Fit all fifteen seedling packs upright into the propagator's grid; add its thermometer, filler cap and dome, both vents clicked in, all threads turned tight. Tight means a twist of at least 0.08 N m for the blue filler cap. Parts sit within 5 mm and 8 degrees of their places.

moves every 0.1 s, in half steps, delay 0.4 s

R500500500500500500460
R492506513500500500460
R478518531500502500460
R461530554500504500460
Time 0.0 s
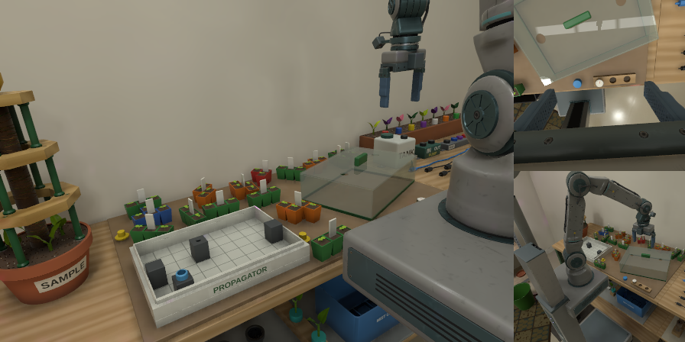C520 R595540461500600499587501550110e592435386

R451538569500508500500
R444542578500510500500
R443546581502510500500
R443546581502510500500
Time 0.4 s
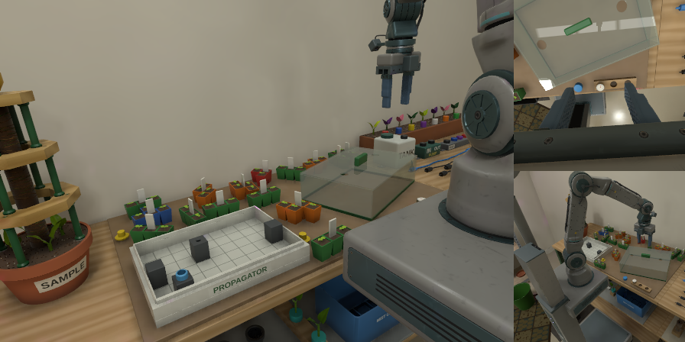C520 R592542465500600499587501549046e591436389

R445544580502512500500
R445544580502512500500
R443544581502512500500
R443544581502512500500
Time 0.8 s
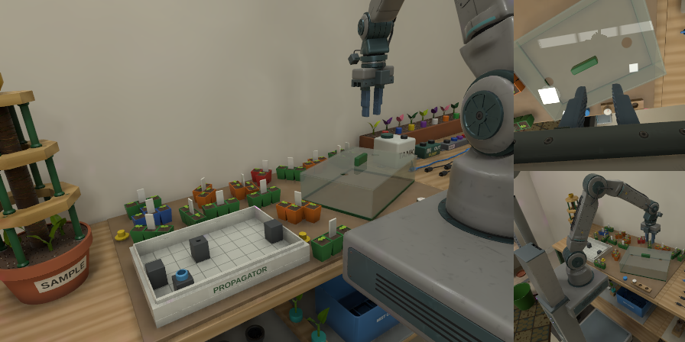C520 R582549479500600499590501544031e587443405

R443546581502512500500
R445548580502510500500
R442548579502510500500
R444552576502508500500
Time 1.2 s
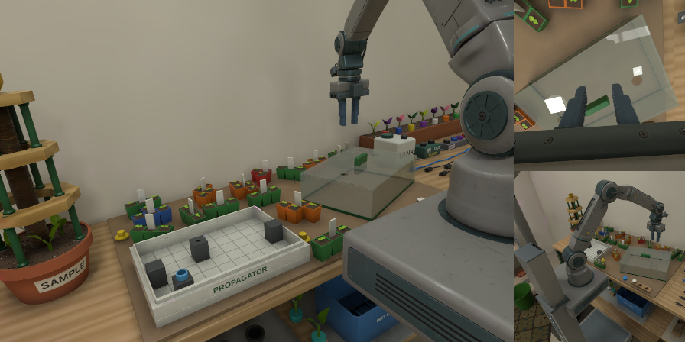C520 R569560497500600499594500535031e580455420

R447556572500508502500
R458556558
R473550540
R485532520502500500500
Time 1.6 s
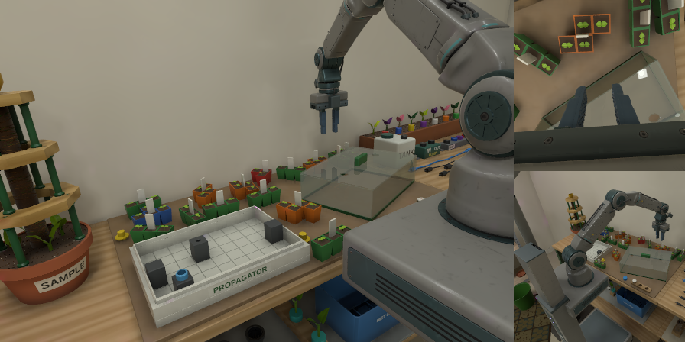C520 R559568511500600500596500529031e573471433

R495514507
hold
hold
hold
